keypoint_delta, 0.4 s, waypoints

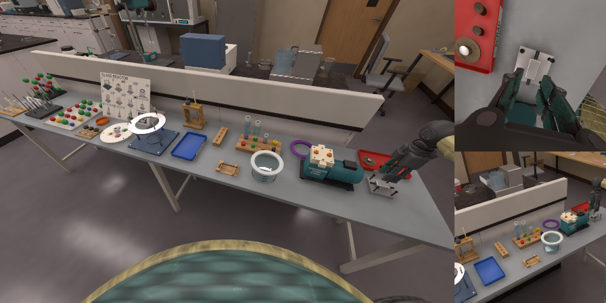R 703 588 425, -1 100 -1, -33 -1 -94, 36. Base. Head 0 46. Camera 693, -1 72 70, 100 1 0

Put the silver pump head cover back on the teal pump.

R500525499501500500501501500 B500500500
